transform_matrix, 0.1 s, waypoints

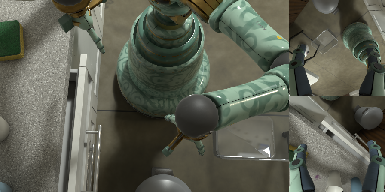R 352 68 1062, 0 0 -100, 0 100 0, 83, tips 0 -49 96, 0 49 97. L 345 356 1016, 0 0 -100, 0 -100 0, 83, tips 0 49 96, 0 -49 97. Camera 478 386 1677, -19 -21 -96, -73 68 -1
right matrix: -1.000 -0.001 -0.001 0.352 -0.001 1.000 -0.003 0.068 0.001 -0.003 -1.000 1.062; gripper: 0.083; thumb: 0.000 -0.049 0.096; index: 0.000 0.049 0.097
left matrix: 1.000 0.001 -0.002 0.345 0.001 -1.000 -0.001 0.356 -0.002 0.001 -1.000 1.016; gripper: 0.083; thumb: 0.000 0.049 0.096; index: 0.000 -0.049 0.097

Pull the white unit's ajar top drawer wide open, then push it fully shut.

right matrix: -1.000 -0.001 -0.001 0.351 -0.001 1.000 -0.002 0.068 0.001 -0.002 -1.000 1.062
left matrix: 1.000 0.001 -0.001 0.347 0.001 -1.000 -0.001 0.353 -0.001 0.001 -1.000 1.011; gripper: 0.072; thumb: 0.000 0.040 0.096; index: 0.000 -0.037 0.097
